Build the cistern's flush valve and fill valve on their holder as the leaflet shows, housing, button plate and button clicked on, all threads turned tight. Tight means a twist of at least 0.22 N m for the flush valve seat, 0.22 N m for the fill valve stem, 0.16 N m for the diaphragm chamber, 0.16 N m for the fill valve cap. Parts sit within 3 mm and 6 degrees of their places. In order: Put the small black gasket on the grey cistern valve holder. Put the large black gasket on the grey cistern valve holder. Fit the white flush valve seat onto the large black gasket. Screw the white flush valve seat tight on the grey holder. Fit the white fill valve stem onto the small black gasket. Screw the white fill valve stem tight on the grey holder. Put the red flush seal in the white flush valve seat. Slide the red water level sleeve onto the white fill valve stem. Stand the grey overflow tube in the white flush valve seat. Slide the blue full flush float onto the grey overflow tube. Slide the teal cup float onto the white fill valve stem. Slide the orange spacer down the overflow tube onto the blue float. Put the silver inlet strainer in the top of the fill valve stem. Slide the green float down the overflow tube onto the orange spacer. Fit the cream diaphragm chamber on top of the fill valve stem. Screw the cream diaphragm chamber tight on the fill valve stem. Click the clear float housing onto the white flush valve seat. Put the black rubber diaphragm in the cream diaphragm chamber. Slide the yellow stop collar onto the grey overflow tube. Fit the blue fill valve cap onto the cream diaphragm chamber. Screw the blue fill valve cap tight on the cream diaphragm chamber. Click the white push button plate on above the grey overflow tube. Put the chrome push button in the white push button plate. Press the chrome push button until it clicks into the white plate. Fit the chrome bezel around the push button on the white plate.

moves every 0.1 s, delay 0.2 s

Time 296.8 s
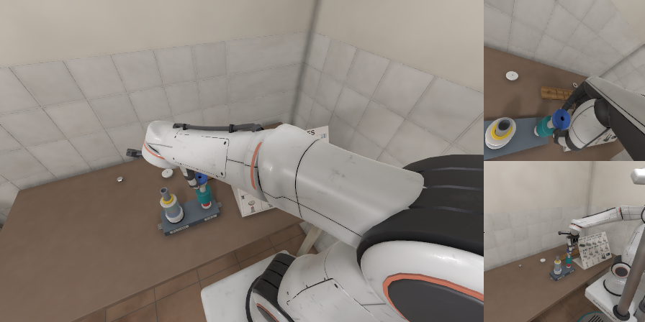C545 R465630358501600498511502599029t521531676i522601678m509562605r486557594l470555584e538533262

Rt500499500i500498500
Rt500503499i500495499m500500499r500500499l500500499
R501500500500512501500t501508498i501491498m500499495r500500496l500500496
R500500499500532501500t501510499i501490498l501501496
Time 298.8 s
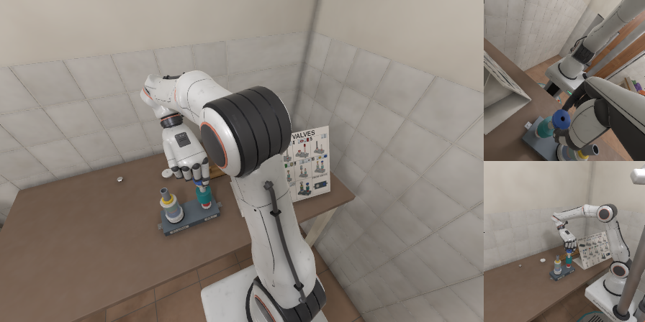C545 R465629358501600501557500418028t520532677i521600678m509562590r486558581l468559573e502540303

R501498499500441500500t500495500i500505500m500500504r500499503l501499503
R501498499500441500500t500496500m500499509r500499506l501498505
R501498499500442499500m500500509
R501498499501442499500m499500509r500500508l502497505
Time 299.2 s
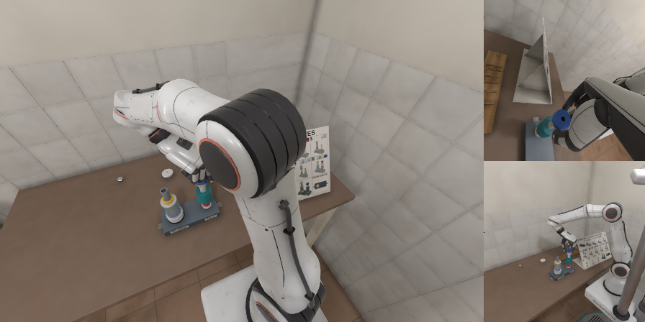C545 R465630358499600499599501488034t521528677i521605678m509562593r486557583l469558575e504536293

R501498499501443500500m499500506l501498504
R501498499500443501500m500500504r499501505l501499504
R501499499500445501500t500505500i500496500m500500502r499500503l500501504
R501499499501448501500i500495500r500500502
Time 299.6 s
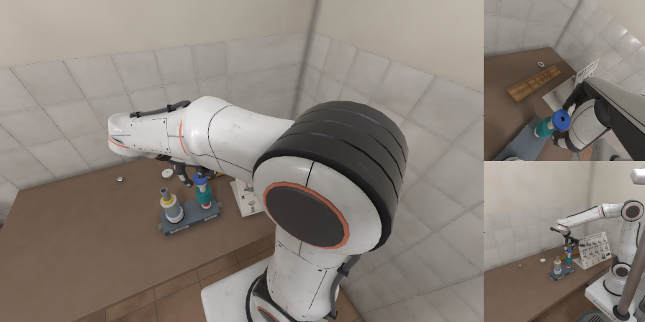C545 R465630358500600499573501568036t521527677i521606678m509561604r486557591l470555581e520531277

R501498499501452501500t500505500i500495500
R501498499502468502500t500504500i500495500
R501498500502487502500t500504500i500495500
Rt501500500i500498500
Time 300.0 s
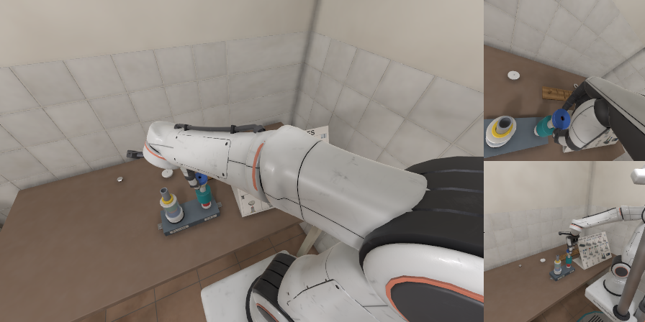C545 R465630358501600498509501600028t521532677i522602678m509561605r486557594l470556585e538533262

Rt501503499i501494499m500501499r500500499l500500499
R500499500500502501500t501508498i501491498m500500496r500500496l501500496
R500500500500516500500t501510498i501490498m500500495
R500500500500535500500m500500495r500500496l501501496
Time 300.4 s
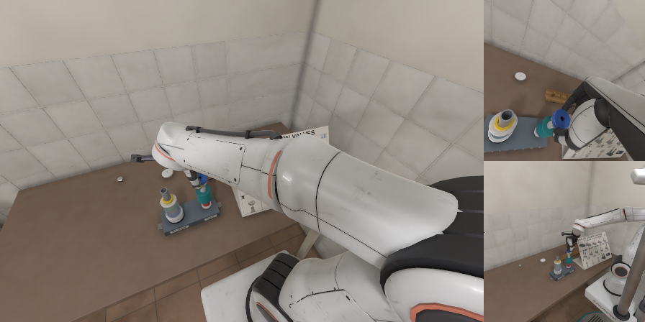C545 R465629358500600500504500600027t521533676i522601678m509562604r486557593l470556584e541534259

R499500501500547500500i501489498m500500495r500500496l501501496
R499500501500553499500t501510499m500500496r500500496
R500500501499555499500i501490498m500500496r500501496l500501497
R500500500499556499500m500500496r500501496l500501497
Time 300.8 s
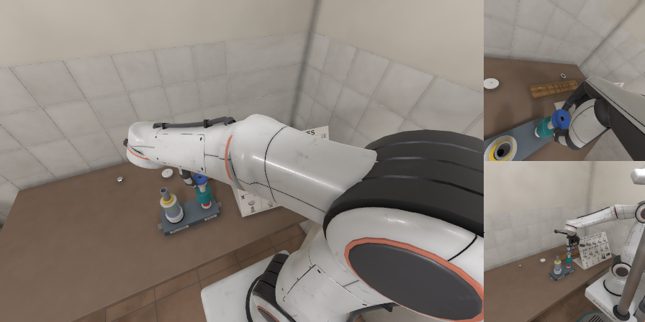C545 R465629358499600500555500584026t521533676i522599678m509562597r486557587l470557578e532532268

R500501500499555499500m500500496r499501496l500501497
R500501501499555499500m500501496r499501496l500501497
R501501501498556500500
R501501500499556500500t503510498m500502498r500502498l500501498
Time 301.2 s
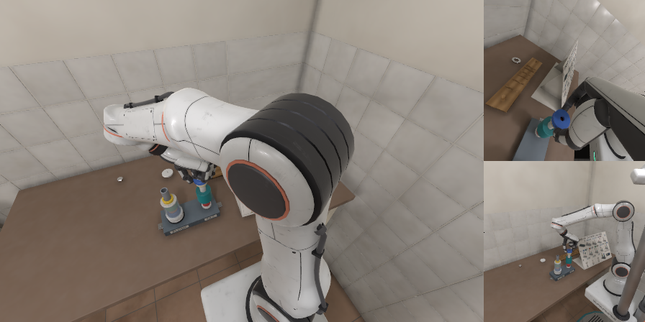C545 R465629358499600501599501515026t520533677i522599678m509562592r486558582l470558574e512533283

R501501500499556500500
R501501500499556501500
R502501501499546501500t501505499i500495499
R502500500499529501500t499500500i500499500m500499500r500499500l500500501
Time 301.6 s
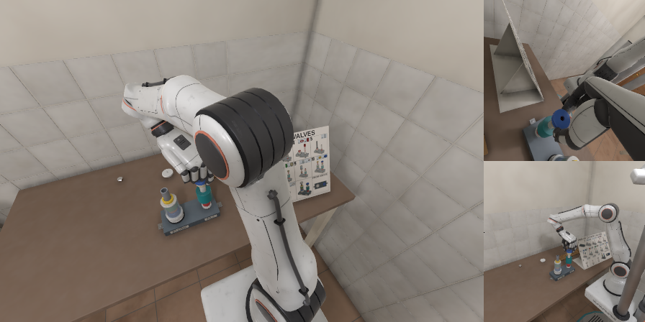C545 R465629358500600502577501437027t521534677i522600678m509564589r486560580l469559572e502538298

R502500500499502501500t500499500i500501500
R502500499499469501500t500498500i500501500
R501500499499448501500t500498500i500502500
R500499499500443500500t500497500i500503500
